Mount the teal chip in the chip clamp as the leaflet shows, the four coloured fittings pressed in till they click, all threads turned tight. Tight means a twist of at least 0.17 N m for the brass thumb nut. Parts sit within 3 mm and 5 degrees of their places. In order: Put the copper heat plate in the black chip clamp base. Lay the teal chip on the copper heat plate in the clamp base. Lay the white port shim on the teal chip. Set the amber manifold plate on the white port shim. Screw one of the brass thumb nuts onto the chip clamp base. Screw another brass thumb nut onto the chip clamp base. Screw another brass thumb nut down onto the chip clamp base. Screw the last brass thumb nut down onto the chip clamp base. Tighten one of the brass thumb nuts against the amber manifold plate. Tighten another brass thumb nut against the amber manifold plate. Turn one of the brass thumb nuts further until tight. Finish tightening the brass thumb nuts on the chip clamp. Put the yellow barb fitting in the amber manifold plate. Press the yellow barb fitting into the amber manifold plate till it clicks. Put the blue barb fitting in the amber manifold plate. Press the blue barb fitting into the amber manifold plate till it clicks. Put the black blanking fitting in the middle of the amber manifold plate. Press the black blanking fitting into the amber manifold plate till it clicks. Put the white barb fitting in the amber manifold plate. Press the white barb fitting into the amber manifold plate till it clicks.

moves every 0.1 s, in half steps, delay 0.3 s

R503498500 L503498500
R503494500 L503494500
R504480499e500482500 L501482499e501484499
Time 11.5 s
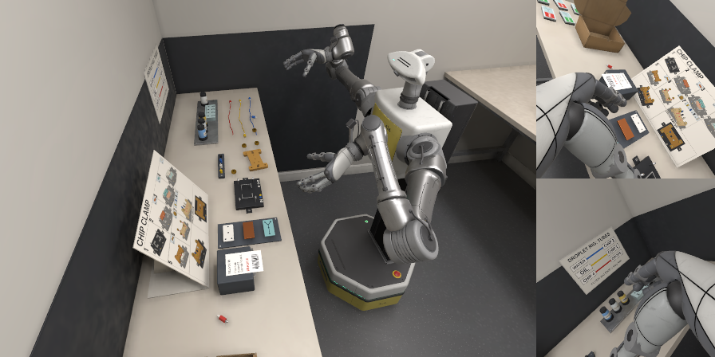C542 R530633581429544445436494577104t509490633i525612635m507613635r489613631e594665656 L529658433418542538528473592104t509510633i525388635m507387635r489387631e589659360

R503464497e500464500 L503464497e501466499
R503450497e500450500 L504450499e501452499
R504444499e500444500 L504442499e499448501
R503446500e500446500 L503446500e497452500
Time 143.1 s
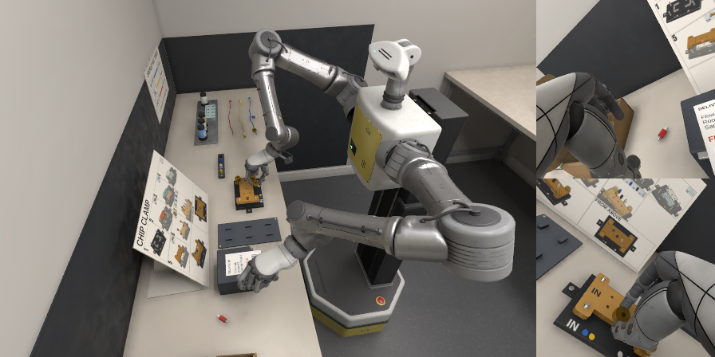C542 R484702463493600500403493477008t516533634i517567635m507548568r489546560e498591528 L489686347471594484583533544034t514484625i516414627m507453580r489457571e586602322

R499498496t501516495
Rt501516495
Rt501516495
R501498501499500499500t501516495
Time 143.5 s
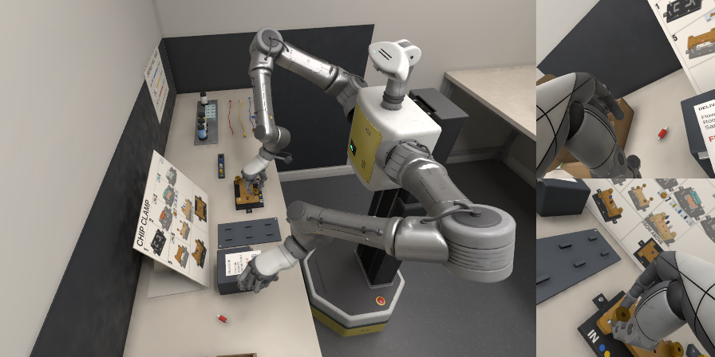C542 R484702454499600501413500451008t516533634i517567635m507548568r489546560e499590528 L489686347471594484583533544034t514484625i516414627m507453580r489457571e586602322

Rt501516495
Rt500516495
R501498504t500516495
Rt500516495
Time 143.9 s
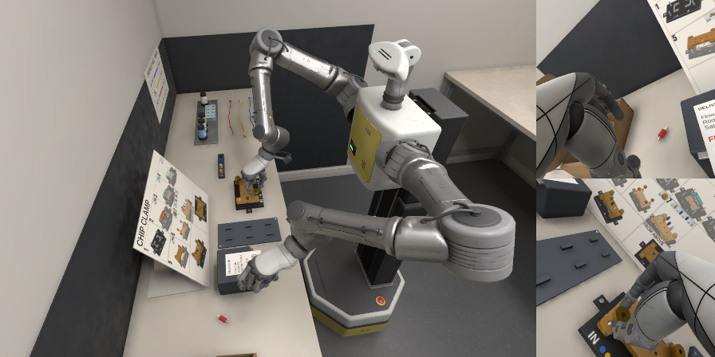C542 R484702454500600500413500451008t516533634i517567635m507548568r489546560e498591528 L489686347471594484583533544034t514484625i516414627m507453580r489457571e586602322

Rt500516495
R501498504t500516495
Rt500516495
Rt500516495
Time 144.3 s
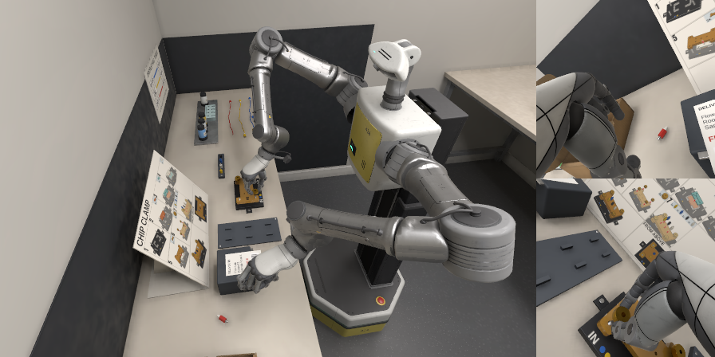C542 R484702454500600500413500451008t516533634i517567635m507548568r489546560e498591528 L489686347471594484583533544034t514484625i516414627m507453580r489457571e586602322

R503498503t500516495
Rt500516495
Rt500516495
R503506503t500516495
R503514503t500516495
R503518503t500516495
R501514501t500516495
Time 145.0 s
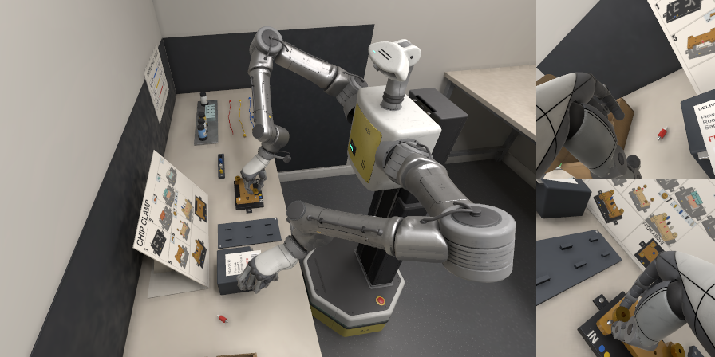C542 R484702454500600500413500451008t516533634i517567635m507548568r489546560e499590529 L489686347471594484583533544034t514484625i516414627m507453580r489457571e586602322

R501508501t500516495
R501504501t500516495
R503502503t500516495
R504502502t500516495
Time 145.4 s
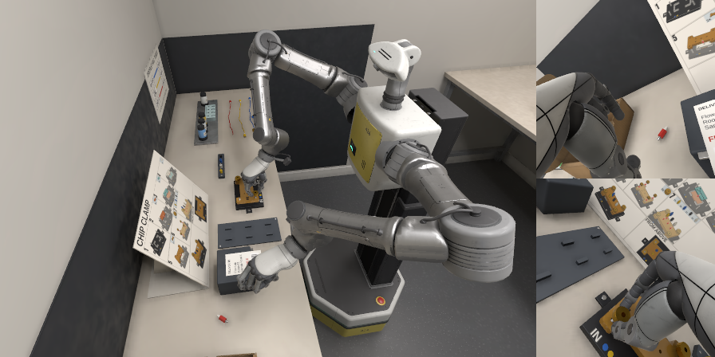C542 R484705454500600500413500451008t516533634i517567635m507548568r489546560e497593528 L489686347471594484583533544034t514484625i516414627m507453580r489457571e586602322

R504502502t500516495
R503502503t500516495
R501502504t500516495
R501502504t500516495
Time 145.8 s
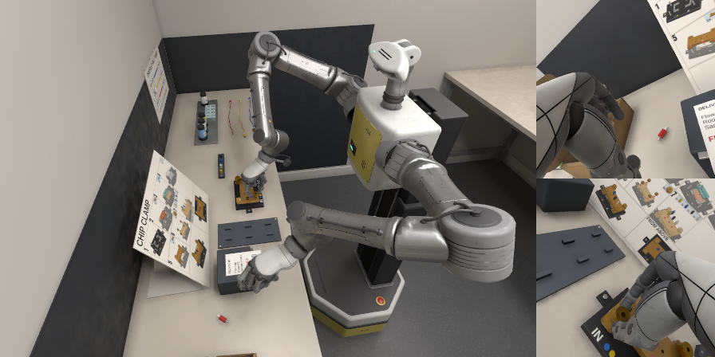C542 R484706454500600500413500451008t516533634i517567635m507548568r489546560e497594528 L489686347471594484583533544034t514484625i516414627m507453580r489457571e586602322

R503502503t500516495
R501504501t500516495
Rt500516495
R503500503t500516495
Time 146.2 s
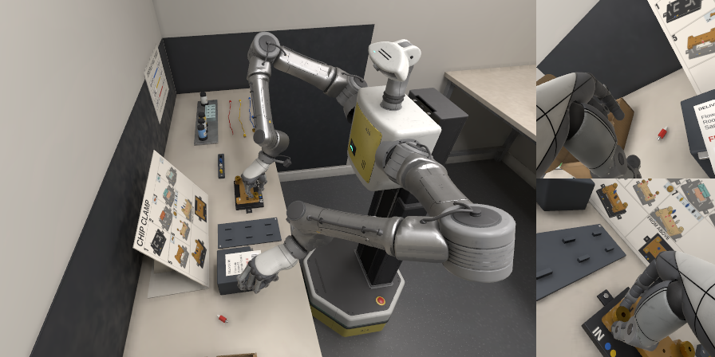C542 R484707454500600500413500451008t516533634i517567635m507548568r489546560e496595528 L489686347471594484583533544034t514484625i516414627m507453580r489457571e586602322

Rt500516495
Rt500516495
R503498503500502500500t500516495
R503498503500516500500t500516495
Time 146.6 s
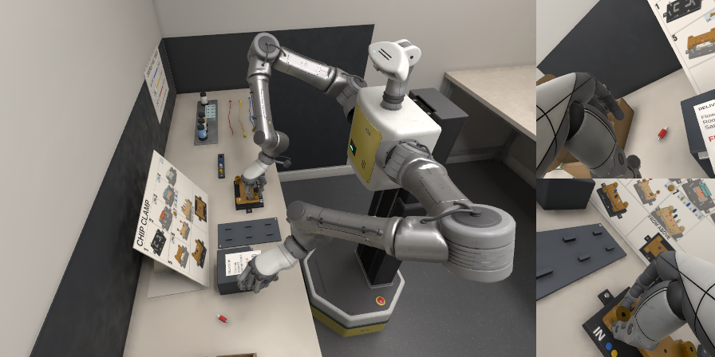C542 R484708454500600500413500451008t516534634i517567635m507548568r489546560e496595528 L489686347471594484583533544034t514484625i516414627m507453580r489457571e586602322

R503498503500534500500t500516495
R501498501500556500500t500516495e495512453
R501498501500576500500t500516495
R501498501501596501500t500516495
R501500501501606501500t500516495e496530419
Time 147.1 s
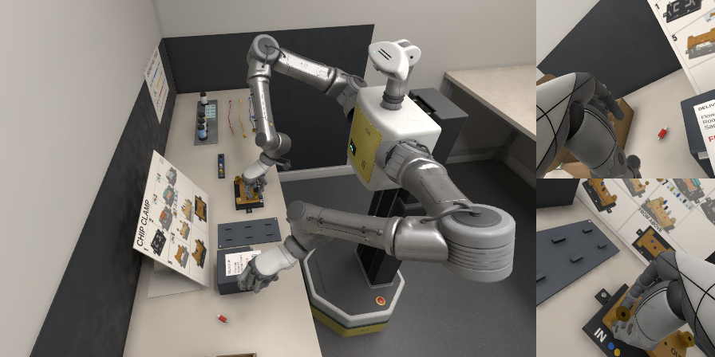C542 R484708454501600500406501465008t516534634i517567635m507548568r489546560e496596526 L489686347471594484583533544034t514484625i516414627m507453580r489457571e586602322

R501498501501610501500t500516495
R501498504501612501500t499516495
R501500504500612500500t499516495
R500500503500612500500t499516495
